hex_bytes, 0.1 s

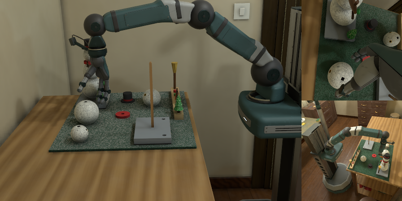R -221 416 1233, -37 80 -47, 49 60 63, 93, tips 15 -7 124, 21 101 125, 4 101 125. Base. Camera 517, -1 34 94, 100 3 0

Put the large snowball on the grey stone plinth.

7F98148A77FD7ED7EA080800800800800800800800800800800800800
